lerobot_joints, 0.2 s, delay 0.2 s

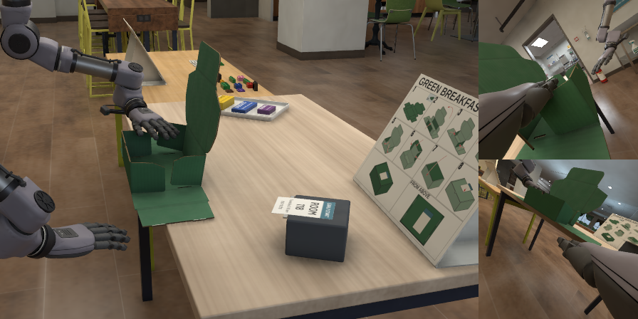R joints -34 23 72 125 -38 -116, 131 -279 725, 17 29 -94, 85 44 29, 30, tips 56 104 74, 30 143 97, 5 153 102, -20 145 97, -44 122 85. L joints -8 8 81 77 -70 -95, 326 120 813, 8 -47 -88, -31 83 -47, 29, tips 54 -104 75, 30 -144 97, 5 -154 101, -20 -145 98, -44 -122 85. Torso joints 628. Base. Camera 157 -1343 1345, 26 90 -35, 96 -28 1
{"right_j1.pos": -33.7, "right_j2.pos": 23.1, "right_j3.pos": 71.6, "right_j4.pos": 124.6, "right_j5.pos": -37.9, "right_j6.pos": -115.9, "right_grip.pos": 31, "right_thumb_x.pos": 55.9, "right_thumb_y.pos": 103.7, "right_thumb_z.pos": 74.3, "right_index_x.pos": 30.3, "right_index_y.pos": 143.4, "right_index_z.pos": 96.6, "right_middle_x.pos": 5.0, "right_middle_y.pos": 153.3, "right_middle_z.pos": 101.9, "right_ring_x.pos": -20.1, "right_ring_y.pos": 144.6, "right_ring_z.pos": 97.0, "right_little_x.pos": -44.2, "right_little_y.pos": 121.8, "right_little_z.pos": 84.7, "left_j1.pos": -8.1, "left_j2.pos": 7.7, "left_j3.pos": 81.2, "left_j4.pos": 76.8, "left_j5.pos": -70.2, "left_j6.pos": -94.7, "left_grip.pos": 30, "left_thumb_x.pos": 53.6, "left_thumb_y.pos": -104.4, "left_thumb_z.pos": 74.7, "left_index_x.pos": 30.3, "left_index_y.pos": -143.7, "left_index_z.pos": 96.5, "left_middle_x.pos": 5.0, "left_middle_y.pos": -153.6, "left_middle_z.pos": 101.5, "left_ring_x.pos": -20.1, "left_ring_y.pos": -144.7, "left_ring_z.pos": 97.9, "left_little_x.pos": -44.3, "left_little_y.pos": -122.2, "left_little_z.pos": 85.4, "t1.pos": 628.1, "forward.pos": 0.0, "left.pos": 0.0, "turn_left.pos": 0.0}

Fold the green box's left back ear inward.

{"right_j1.pos": -33.9, "right_j2.pos": 23.4, "right_j3.pos": 71.7, "right_j4.pos": 124.8, "right_j5.pos": -37.9, "right_j6.pos": -115.9, "right_grip.pos": 31, "right_thumb_x.pos": 56.1, "right_thumb_y.pos": 103.2, "right_thumb_z.pos": 74.2, "right_index_x.pos": 30.1, "right_index_y.pos": 143.4, "right_index_z.pos": 96.6, "right_middle_x.pos": 5.0, "right_middle_y.pos": 153.0, "right_middle_z.pos": 102.1, "right_ring_x.pos": -20.1, "right_ring_y.pos": 145.0, "right_ring_z.pos": 96.7, "right_little_x.pos": -44.4, "right_little_y.pos": 121.8, "right_little_z.pos": 84.7, "left_j1.pos": -7.1, "left_j2.pos": 7.4, "left_j3.pos": 78.8, "left_j4.pos": 76.5, "left_j5.pos": -71.6, "left_j6.pos": -96.4, "left_grip.pos": 32, "left_thumb_x.pos": 55.9, "left_thumb_y.pos": -103.4, "left_thumb_z.pos": 74.7, "left_index_x.pos": 30.3, "left_index_y.pos": -143.1, "left_index_z.pos": 97.0, "left_middle_x.pos": 5.0, "left_middle_y.pos": -154.1, "left_middle_z.pos": 101.3, "left_ring_x.pos": -20.1, "left_ring_y.pos": -144.5, "left_ring_z.pos": 97.1, "left_little_x.pos": -44.5, "left_little_y.pos": -122.4, "left_little_z.pos": 84.2, "t1.pos": 627.3, "forward.pos": 0.0, "left.pos": -0.1, "turn_left.pos": 0.0}
